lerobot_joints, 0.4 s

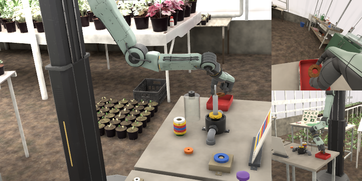R joints -9 22 69 34 -71 -43, 622 226 67, -17 14 -97, 63 77 0, 32, tips 20 21 148, 20 89 150, 8 54 75, -13 52 68. Torso joints 812. Base. Camera 973 -1481 815, -41 83 -37, 91 40 -9
{"j1.pos": -9.4, "j2.pos": 21.5, "j3.pos": 68.7, "j4.pos": 34.4, "j5.pos": -70.7, "j6.pos": -42.9, "grip.pos": 27, "thumb_x.pos": 19.6, "thumb_y.pos": 20.8, "thumb_z.pos": 148.5, "index_x.pos": 19.8, "index_y.pos": 89.0, "index_z.pos": 150.0, "middle_x.pos": 8.2, "middle_y.pos": 54.0, "middle_z.pos": 75.5, "ring_x.pos": -13.3, "ring_y.pos": 51.8, "ring_z.pos": 67.8, "t1.pos": 811.7, "forward.pos": 0.0, "left.pos": 0.0, "turn_left.pos": 0.0}

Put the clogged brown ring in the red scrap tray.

{"j1.pos": -9.4, "j2.pos": 22.3, "j3.pos": 61.8, "j4.pos": 35.9, "j5.pos": -65.7, "j6.pos": -46.7, "grip.pos": 15, "thumb_x.pos": 20.5, "thumb_y.pos": 33.7, "thumb_z.pos": 146.5, "index_x.pos": 21.2, "index_y.pos": 77.0, "index_z.pos": 148.0, "middle_x.pos": 8.2, "middle_y.pos": 54.2, "middle_z.pos": 75.8, "ring_x.pos": -13.3, "ring_y.pos": 51.9, "ring_z.pos": 67.8, "t1.pos": 811.7, "forward.pos": 0.2, "left.pos": 0.0, "turn_left.pos": 0.0}
